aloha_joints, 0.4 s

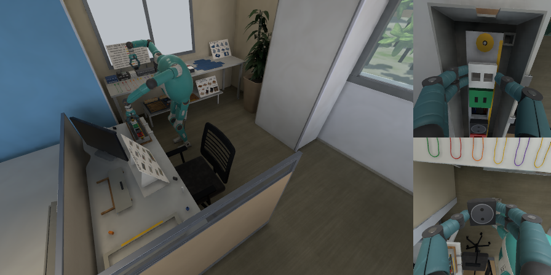R joints 103 116 -75 126 -65 97 27, 284 -401 1108, 0 -1 -100, -99 -13 1, 42, tips 0 -29 145, 12 29 146, -12 30 146. L joints 91 48 -108 65 -72 58 -149, 566 270 798, 1 1 -100, -100 -1 -1, 42, tips 0 30 144, 12 -29 146, -12 -30 146. Torso joints 478. Base. Camera 660 1864 1815, -38 -65 -66, -85 53 -3
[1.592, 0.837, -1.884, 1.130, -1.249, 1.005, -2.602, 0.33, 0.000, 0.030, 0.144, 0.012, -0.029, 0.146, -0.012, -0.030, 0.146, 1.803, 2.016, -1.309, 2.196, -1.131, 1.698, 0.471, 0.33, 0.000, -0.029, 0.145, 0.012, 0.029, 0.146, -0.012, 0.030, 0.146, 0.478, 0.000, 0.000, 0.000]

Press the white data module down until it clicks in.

[1.604, 0.850, -1.883, 1.152, -1.250, 1.014, -2.593, 0.21, 0.000, 0.001, 0.134, 0.012, -0.006, 0.139, -0.012, -0.006, 0.139, 1.807, 2.021, -1.305, 2.199, -1.129, 1.701, 0.470, 0.21, 0.000, -0.001, 0.134, 0.012, 0.006, 0.139, -0.012, 0.007, 0.140, 0.478, 0.000, 0.000, 0.000]
